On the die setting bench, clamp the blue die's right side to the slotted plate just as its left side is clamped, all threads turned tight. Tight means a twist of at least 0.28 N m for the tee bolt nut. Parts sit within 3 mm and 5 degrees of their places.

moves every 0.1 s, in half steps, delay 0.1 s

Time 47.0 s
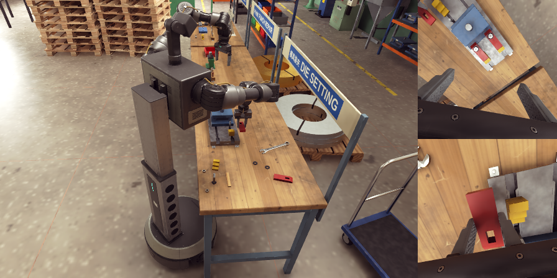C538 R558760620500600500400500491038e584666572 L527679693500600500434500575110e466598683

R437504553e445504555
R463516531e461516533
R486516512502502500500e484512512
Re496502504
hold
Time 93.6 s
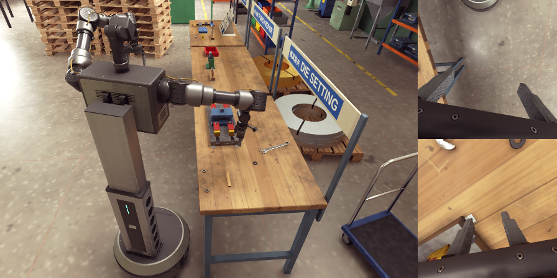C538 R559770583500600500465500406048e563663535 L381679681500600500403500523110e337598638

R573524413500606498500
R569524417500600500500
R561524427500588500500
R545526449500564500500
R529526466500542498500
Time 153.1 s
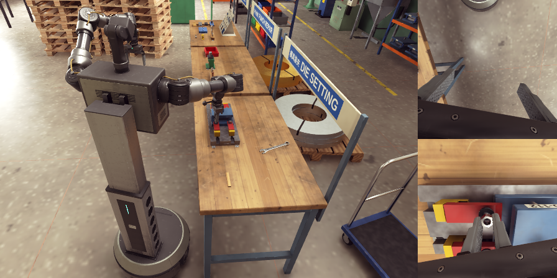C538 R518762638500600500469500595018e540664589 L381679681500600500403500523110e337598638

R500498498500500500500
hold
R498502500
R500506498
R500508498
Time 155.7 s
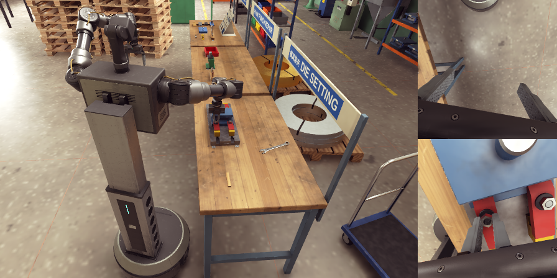C538 R518764637500600500600500492018e539672586 L381679681500600500403500523110e337598638

R500500500500624500500
R500502502500624500500e498496504
R500502502500624498500
R500502502500624498500e498496504
R502502502500624500500
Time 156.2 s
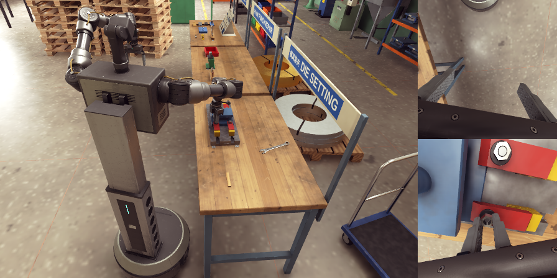C538 R518764637500600500538500407018e539672586 L381679681500600500403500523110e337598638

R502502502500624500500e500500498
R502502500500624500500e500500500
R502502500500624498500e498498504
R502502500500624498500e500500500
R502502500500624500500e500500500
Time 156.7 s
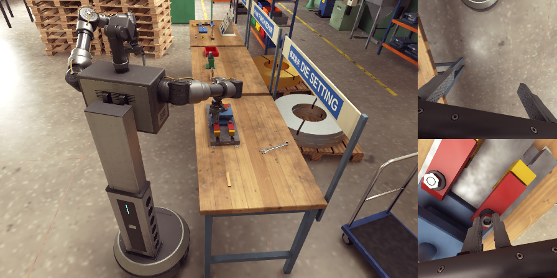C538 R518764638500600500435500424018e539672586 L381679681500600500403500523110e337598638

R502502500500624500500e500502498
R502502500500624500500e500502498
R502502498500626498500e500502500
R502502498500624500500
R502502498500620500500
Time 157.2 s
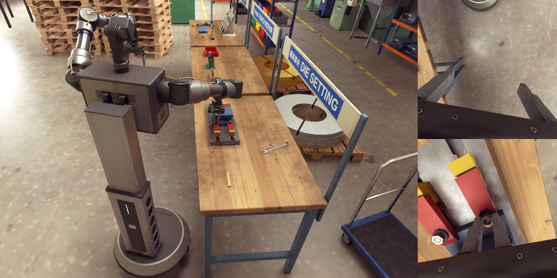C538 R518764638500600500403500523018e539672586 L381679681500600500403500523110e337598638

R502502498500602500500
R500502498500582500500e496512500
R500502500500568500500
R500502500500556500500e494530490
R500502500500532500500
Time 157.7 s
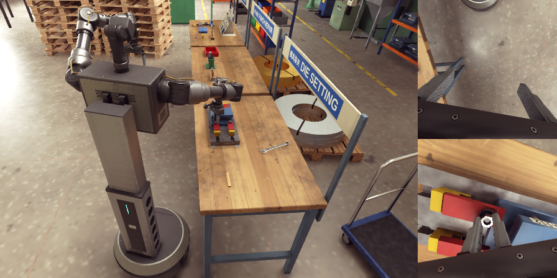C538 R518764638500600500448500585018e539676585 L381679681500600500403500523110e337598638

R500502498500512500500
hold
R500502500
R500502500500498500510
hold
hold
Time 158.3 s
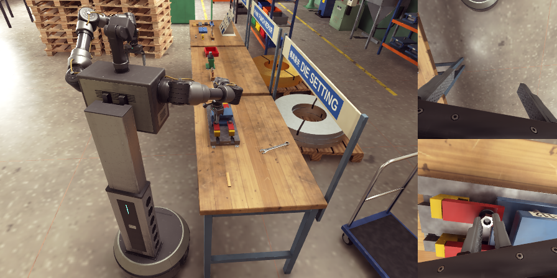C538 R518764638500600500457500590018e538679584 L381679681500600500403500523110e337598638

hold
R500500500500496500500
R498498500500460500500e504474510
R498498500500414500500e506458516
R500498500500386500500
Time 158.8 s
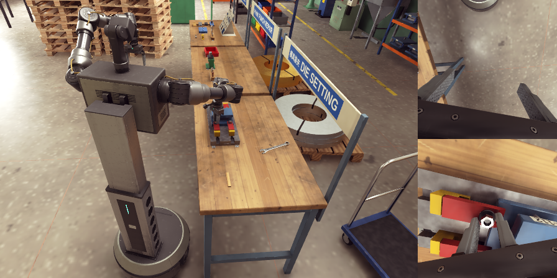C538 R518765638500600500441500580028e539678584 L381679681500600500403500523110e337598638

R500500498500380500500
R500498500500378500500
R500500500500376500500e500474510
R500500500500376500500
R500498500500376500500
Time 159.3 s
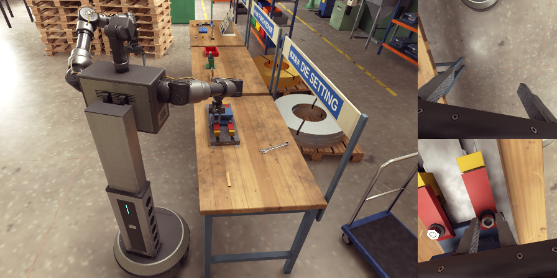C538 R518765638500600500401500486028e539671587 L381679681500600500403500523110e337598638

R498498500500378500500
R498498500500376500500
R500500498500378500500
R500500498500376500500
R500500500500376500500
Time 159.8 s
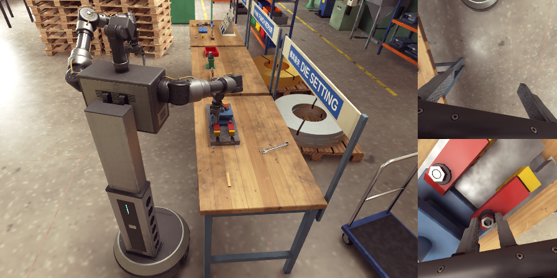C538 R518765637500600500466500406028e539666589 L381679681500600500403500523110e337598638

R500500500500376500500
R500498500500378500500
R500498500500378500500e494470512
R498498500500376500500
R500500500500378500500
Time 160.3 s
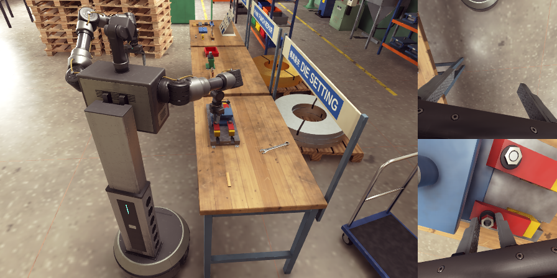C538 R518764638500600500568500427028e538660591 L381679681500600500403500523110e337598638

R500500500500376500500
R500500500500378500500
R500498500500378500500e498488502
R500500498500378500500e502500498
R500500498500376500500e502500498
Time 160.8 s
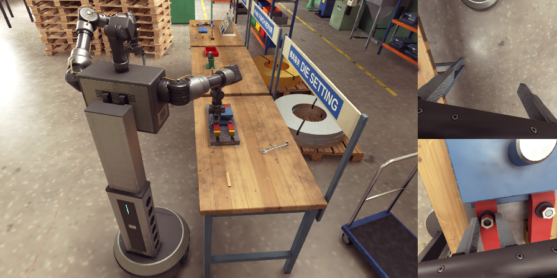C538 R518764638500600500593500537028e536655594 L381679681500600500403500523110e337598638

R500500500500380500500e502506498
R500498502500416502500
R500500500500464500482
R500500498500492500500
hold
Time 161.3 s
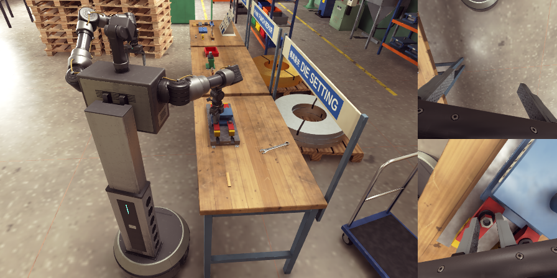C538 R518764638500600500556500583025e536655594 L381679681500600500403500523110e337598638

hold
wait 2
R500500500500548500500
R500500500500598500500
R502500500500622500500
R502500502500624500500
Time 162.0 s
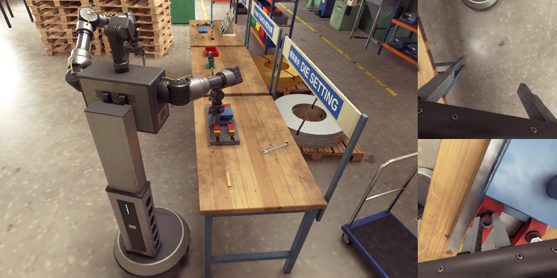C538 R518764637500600500579500561018e537658593 L381679681500600500403500523110e337598638

R502500502500622500500
R500500500500622500500
R500500500500624498500
R500500500500622498500
R502500500500624500500e502514494
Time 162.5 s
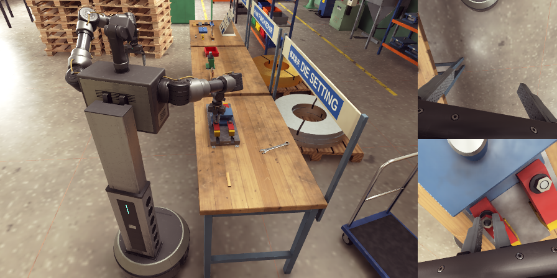C538 R518765638500600500591500458018e539664589 L381679681500600500403500523110e337598638

R502500500500622500500
R502500500500622498500
R500500498500624498500
R502500498500624498500
R502500498500622500500
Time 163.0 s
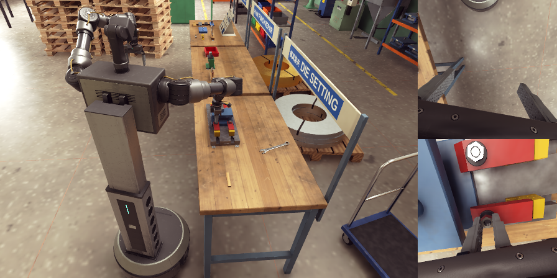C538 R518765638500600500504500400018e539670587 L381679681500600500403500523110e337598638

R500500500500622498500e500508494
R500500500500624498500
R500500500500624498500e498502502
R500500500500622500500e502496498
R500500500500622500500e502492500
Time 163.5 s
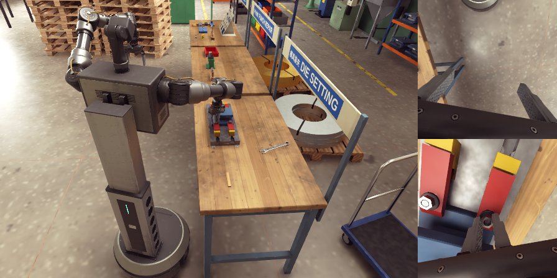C538 R518765637500600500413500450018e539673586 L381679681500600500403500523110e337598638

R500500500500622498500e500498500
R500500500500622498500
R500498500500620498500
R502500500500598500500
R502500500500572500500
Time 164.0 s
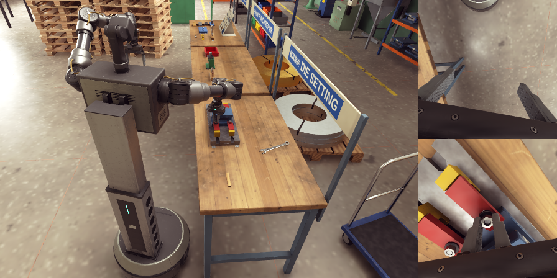C538 R518765637500600500415500553018e539674586 L381679681500600500403500523110e337598638

R500500500500558498500
R500498500500554498500e496518494
R500498500500542498500e494528490
R500500500500522500500
R500500500500506500510
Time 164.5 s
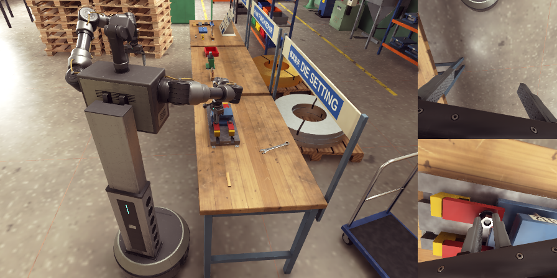C538 R518765637500600500456500590018e538680584 L381679681500600500403500523110e337598638

hold
hold
hold
R500500500500474498500e504484504
R500500500500428500500e508462510
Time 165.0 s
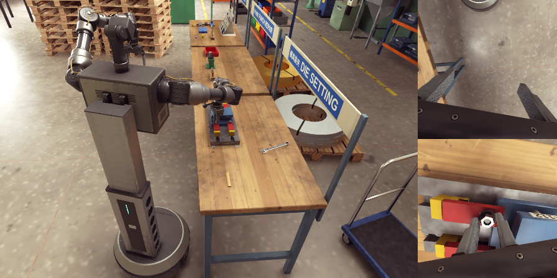C538 R518765638500600500456500590028e538679584 L381679681500600500403500523110e337598638

R500498500500392500500
R500498498500378500500
R500500498500376500500e504476506
R502500500500376500500
R502500500500378500500
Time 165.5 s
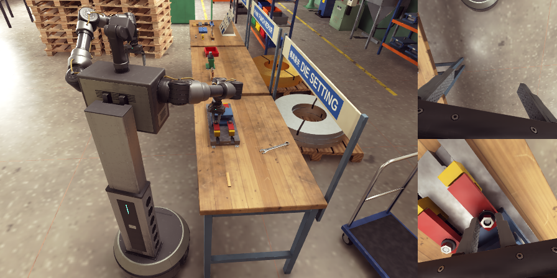C538 R518765637500600500403500525028e539673586 L381679681500600500403500523110e337598638

R500500500500378500500
R500498500500376500500e500476510
R498498502500378500500
R498500500500378500500
R500500498500378500500
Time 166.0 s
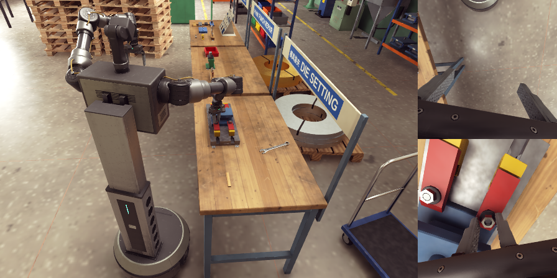C538 R518765638500600500433500426028e539667588 L381679681500600500403500523110e337598638

R500498500500376500500
R500500500500376500500
R500500500500378500500
R500500500500378500500
R500498500500376500500
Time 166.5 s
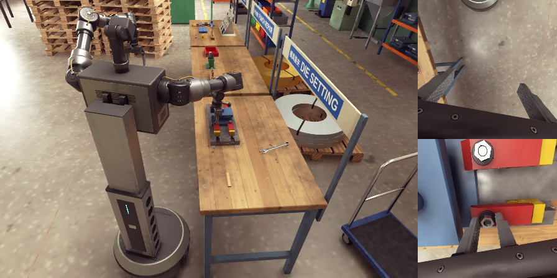C538 R518765637500600500535500406028e539662590 L381679681500600500403500523110e337598638

R500500500500376500500e490474518
R500500500500378500500
R500498500500378500500
R498498498500378500500e496486506
R500498500500376500500
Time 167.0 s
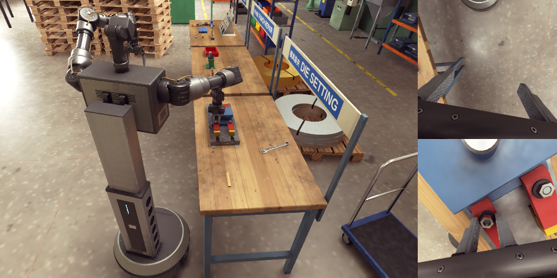C538 R518765637500600500599500488028e536656594 L381679681500600500403500523110e337598638

R500500500500378500500e500502500
R500500502500376500500
R500500500500404500500e502506498
R500500500500448500500
R500500498500484500482
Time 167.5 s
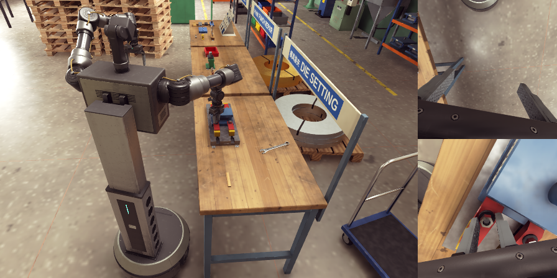C538 R518765638500600500562500579028e536655594 L381679681500600500403500523110e337598638

hold
hold
hold
hold
hold
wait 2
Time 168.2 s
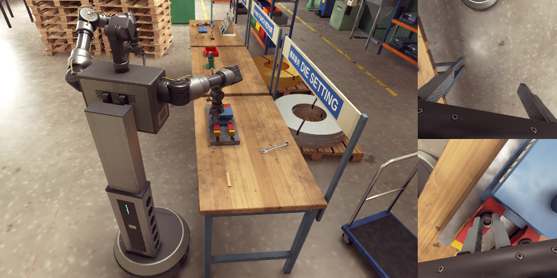C538 R518765638500600500556500583018e536655594 L381679681500600500403500523110e337598638

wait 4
R502498500500550500500
R502500500500598500500
R502500500500620500500
R500500500500622500500
R500500500500624500500
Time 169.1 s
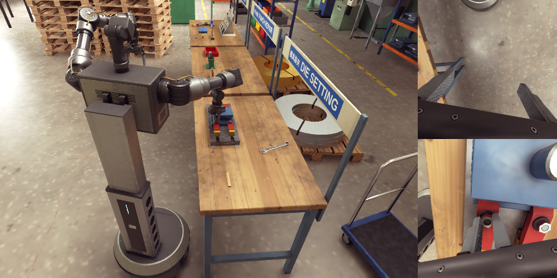C538 R518765638500600499595500533018e538659592 L381679681500600500403500523110e337598638

R500500500500624498500e504518490
R500500500500624498500
R502500500500622498500
R502500500500622498500
R502500500500624498500
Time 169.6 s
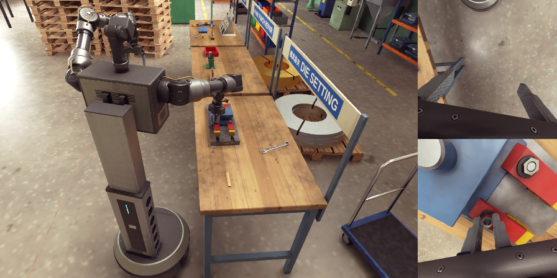C538 R518765638499600499572500431018e539665589 L381679681500600500403500523110e337598638

R502500498500624498500
R502500498502624498500e502518492
R502500500500624498500
R500500500500624500500
R500500500500624500500
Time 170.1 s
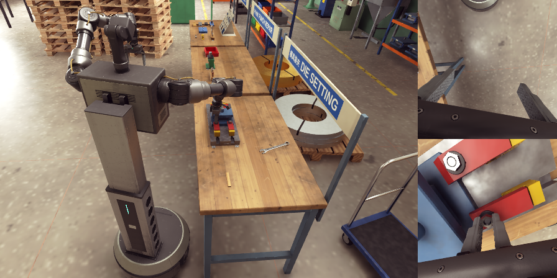C538 R518765638500600500472499404018e539670587 L381679681500600500403500523110e337598638

R500500500500624500500e500504498
R500500500500622500500
R500500500500622498500e500494502
R500500500500624498500
R502500500500622498500e500496502
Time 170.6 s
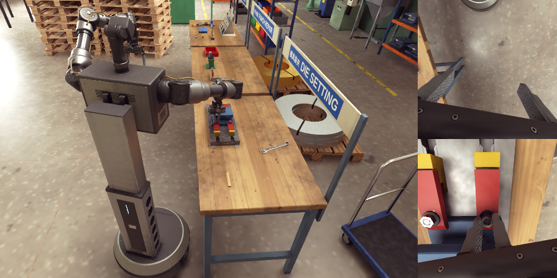C538 R518765637500600500402499481018e539673586 L381679681500600500403500523110e337598638

R502500500500624498500
R502500500500620498500
R502500500502600498500e502510492
R502500500502578498500
R502500500500564500500
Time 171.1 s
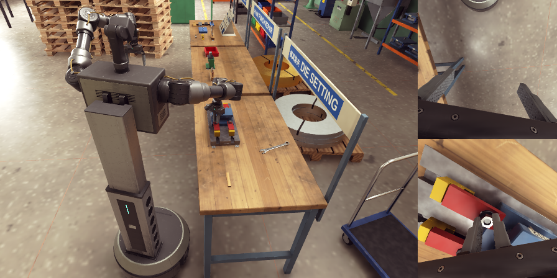C538 R518765638500600500430500571018e539675585 L381679681500600500403500523110e337598638

R502500500500556500500e494532492
R502498500500536498500
R500500498500514498510
hold
hold
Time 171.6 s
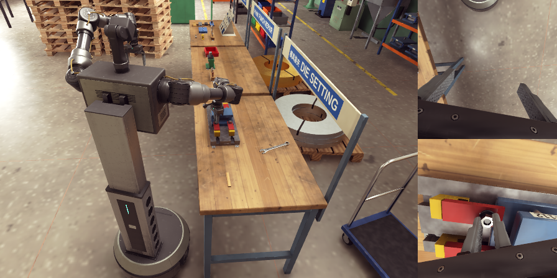C538 R518765637500600500457500590018e538679584 L381679681500600500403500523110e337598638

hold
R500500500500492500500
R500500502500452500500e502480508
R500500500500408500500e506460512
R500498500500382500500
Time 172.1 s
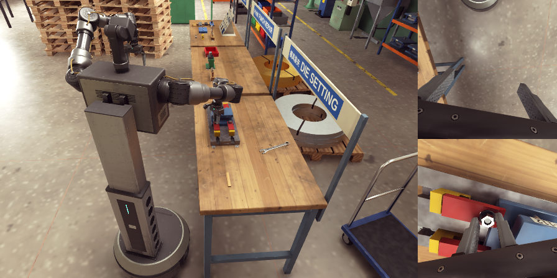C538 R518765638500600500438500578028e538678584 L381679681500600500403500523110e337598638

R500498498500378500500
R498498500500376500500
R500500498500378500500e502474510
R500500500498378500500
R500500500498378500500
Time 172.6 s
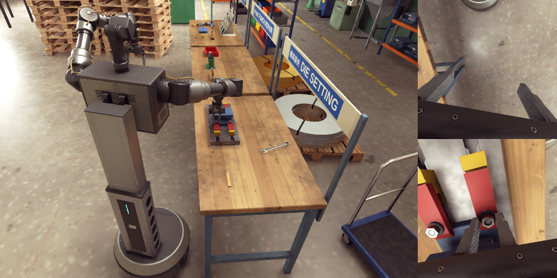C538 R519765637500600500402500482028e539670587 L381679681500600500403500523110e337598638

R500500500500376500500
R500498500500378500500
R500498500500378500500
R498498500500376500500
R500500500500376500500
